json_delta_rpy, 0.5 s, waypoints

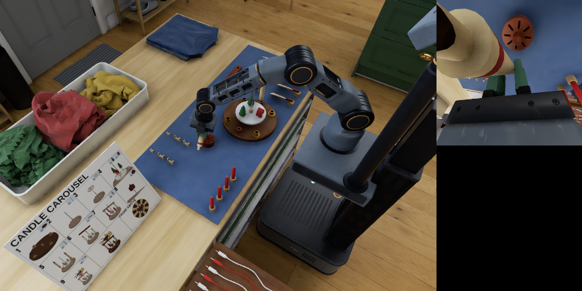R 539 289 109, 11 3 -99, -94 -32 -11, 19. Base. Camera 66 910 1083, 32 -50 -81, -84 -54 0

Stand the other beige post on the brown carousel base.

{"arm": {"position": {"x": -84.8, "y": -79.8, "z": 27.9}, "rotation": {"roll": -33.2, "pitch": -6.3, "yaw": 8.6}, "grip": 0.00}, "base": {"forward": 0.1, "left": 0.0, "turn_left": 0.0}}
